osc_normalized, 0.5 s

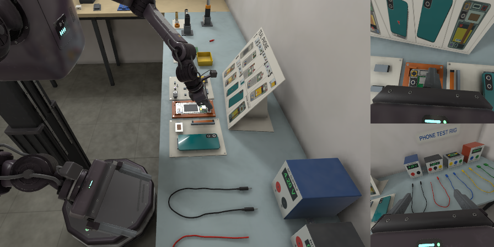R 322 -385 222, 88 -15 -46, -20 -98 -7, 110. L 560 126 33, 50 1 -86, 0 -100 -1, 0. Base. Camera 412 -585 681, 4 69 -73, 100 -5 0

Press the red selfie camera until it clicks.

[-0.003, 0.000, 0.001, 0.000, 0.000, 0.000, -1.00, 0.004, -0.002, -0.071, 0.000, 0.000, 0.000, 1.00, 0.000, 0.000, 0.000]
